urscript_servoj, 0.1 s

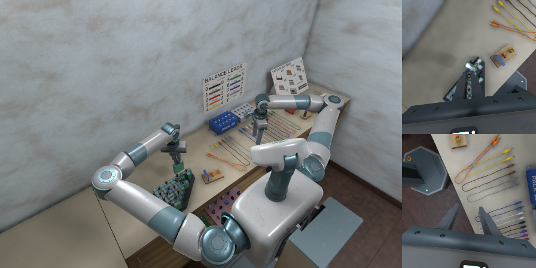R joints 117 73 -108 126 -79 92 -8, 451 -396 188, 0 0 -100, 87 -50 0, 60. L joints 103 29 -96 107 -86 79 36, 600 69 190, 14 -11 -98, -67 -75 -1, 11. Torso joints 654. Base. Camera -139 413 1093, 61 -43 -66, -60 -80 -5
servoj([2.0408, 1.2711, -1.8825, 2.1973, -1.3844, 1.6023, -0.1376]) # right
rq_move(136) # right
servoj([1.7988, 0.5092, -1.6687, 1.8638, -1.4954, 1.3825, 0.6233]) # left
rq_move(233) # left
set_torso([0.654])
set_base([0.000, 0.000, 0.0000])

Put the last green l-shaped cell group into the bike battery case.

servoj([2.0396, 1.2702, -1.8832, 2.1962, -1.3861, 1.6016, -0.1381]) # right
servoj([1.8055, 0.5368, -1.6722, 1.9968, -1.4936, 1.3692, 0.6753]) # left
rq_move(255) # left
